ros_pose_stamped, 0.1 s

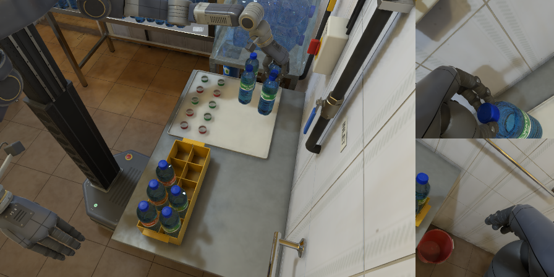R 400 -429 358, 0 0 -100, 100 0 0, 96, tips 15 -12 123, 21 106 124, 4 106 125, -13 107 122, -28 104 102. L 698 350 268, 0 0 -100, -100 -7 0, 20, tips 16 -29 124, 25 -65 125, 4 -63 125, -10 -42 57, -21 -41 52. Base. Camera 790 -457 995, -23 51 -83, 92 40 -1
right_pose: {position: {x: 0.4000, y: -0.4292, z: 0.3584}, orientation: {x: -0.707, y: -0.707, z: 0.001, w: 0.001}}
right_gripper: {position: 0.0960}
right_thumb: {thumb_x: 0.0149, thumb_y: -0.0120, thumb_z: 0.1231}
right_index: {index_x: 0.0211, index_y: 0.1056, index_z: 0.1242}
right_middle: {middle_x: 0.0039, middle_y: 0.1063, middle_z: 0.1253}
right_ring: {ring_x: -0.0125, ring_y: 0.1067, ring_z: 0.1216}
right_little: {little_x: -0.0281, little_y: 0.1044, little_z: 0.1022}
left_pose: {position: {x: 0.6983, y: 0.3496, z: 0.2675}, orientation: {x: 0.732, y: -0.682, z: 0.001, w: 0.000}}
left_gripper: {position: 0.0199}
left_thumb: {thumb_x: 0.0156, thumb_y: -0.0291, thumb_z: 0.1238}
left_index: {index_x: 0.0248, index_y: -0.0646, index_z: 0.1249}
left_middle: {middle_x: 0.0040, middle_y: -0.0634, middle_z: 0.1250}
left_ring: {ring_x: -0.0100, ring_y: -0.0415, ring_z: 0.0575}
left_little: {little_x: -0.0215, little_y: -0.0407, little_z: 0.0523}
base: {forward: 0.0000, left: 0.0000, turn_left: 0.000}

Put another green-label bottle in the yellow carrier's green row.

right_pose: {position: {x: 0.3998, y: -0.4294, z: 0.3582}, orientation: {x: -0.707, y: -0.707, z: 0.000, w: 0.001}}
left_pose: {position: {x: 0.6882, y: 0.3186, z: 0.3018}, orientation: {x: 0.711, y: -0.704, z: 0.000, w: 0.000}}
left_gripper: {position: 0.0052}
left_thumb: {thumb_x: 0.0176, thumb_y: -0.0641, thumb_z: 0.1088}
left_index: {index_x: 0.0209, index_y: -0.0466, index_z: 0.1189}
left_middle: {middle_x: 0.0056, middle_y: -0.0459, middle_z: 0.1167}
left_ring: {ring_x: -0.0101, ring_y: -0.0418, ring_z: 0.0569}
left_little: {little_x: -0.0214, little_y: -0.0416, little_z: 0.0509}
base: {forward: 0.0000, left: -0.0001, turn_left: 0.000}
